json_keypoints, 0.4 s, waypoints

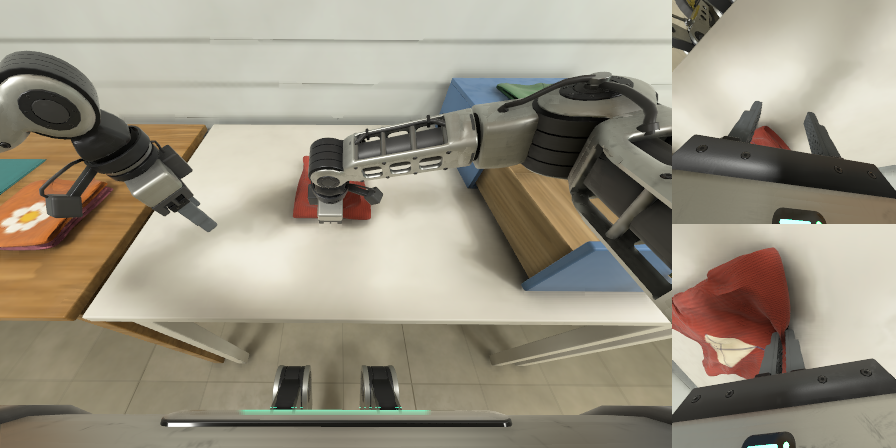R 479 11 798, 36 0 -93, -93 1 -36, 7. L 375 241 911, 14 -15 -98, 72 70 0, 60. Base. Head 0 52. Camera 115 0 1207, 62 0 -78, 0 -100 0
{"right": {"points": [436.5, 10.9, 910.3, 491.7, 10.4, 802.9, 466.6, 10.7, 793.3]}, "left": {"points": [357.8, 259.6, 1028.0, 403.8, 269.0, 910.6, 346.6, 213.3, 910.9]}, "base": [0.0, 0.0, 0.000], "head": [0.001, 0.900]}

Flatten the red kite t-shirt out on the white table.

{"right": {"points": [432.4, 10.9, 907.6, 493.6, 10.4, 803.5, 468.7, 10.8, 792.5]}, "left": {"points": [357.9, 259.5, 1027.7, 403.9, 268.9, 910.3, 346.7, 213.2, 910.6]}}
